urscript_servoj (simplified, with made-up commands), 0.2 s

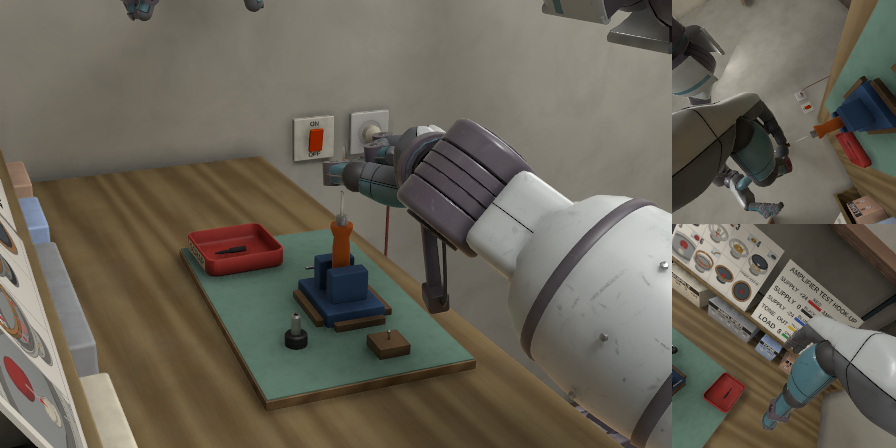R joints 55 136 -24 132 107 -31 29, 535 -450 315, 0 0 -100, 100 0 0, 119, tips 21 -14 152, 30 130 154, 6 130 155. L joints 83 32 -63 125 112 -40 -133, 489 -208 175, 31 -94 -15, 95 31 0, 0, tips 25 -47 133, 28 -67 135, 9 -56 78. Torso joints 290. Camera 963 510 451, -51 -78 -37, -84 54 2
right: servoj([0.9659, 2.3671, -0.4107, 2.2973, 1.8689, -0.5420, 0.5091])
right: rq_move(0)
right: set_thumb([0.021, -0.014, 0.152])
right: set_index([0.030, 0.130, 0.154])
right: set_middle([0.006, 0.130, 0.155])
left: servoj([1.4409, 0.5641, -1.1009, 2.1743, 1.9576, -0.7009, -2.3255])
left: rq_move(255)
left: set_thumb([0.025, -0.047, 0.133])
left: set_index([0.028, -0.067, 0.135])
left: set_middle([0.009, -0.056, 0.078])
set_torso([0.290])

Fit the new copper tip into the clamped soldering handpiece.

right: servoj([0.9631, 2.3672, -0.4111, 2.2978, 1.8662, -0.5398, 0.5113])
left: servoj([1.4385, 0.5669, -1.1091, 2.1701, 1.9637, -0.6970, -2.3399])
left: rq_move(254)
left: set_thumb([0.025, -0.050, 0.131])
left: set_index([0.028, -0.063, 0.133])
left: set_middle([0.009, -0.056, 0.079])
set_torso([0.291])
